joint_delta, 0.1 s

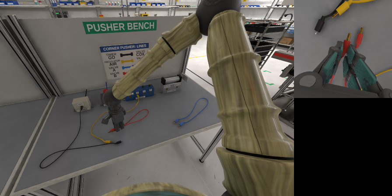R joints 129 15 47 121 -70 -46 -27, 577 37 872, 6 3 -100, 92 38 6, 12. Torso joints 567. Base. Camera 133 -22 1427, 75 -20 -63, -25 -97 0

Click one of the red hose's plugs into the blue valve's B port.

R567518447547389583672488 B500500500
